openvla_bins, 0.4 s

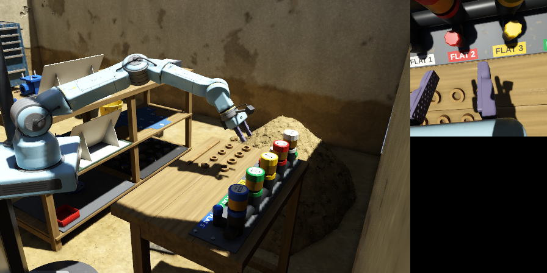R 140 7 1237, 49 86 8, -46 34 -82, 52. Base. Camera 674, 3 -91 -41

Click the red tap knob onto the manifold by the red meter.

80 90 108 128 128 128 255 128 128 128
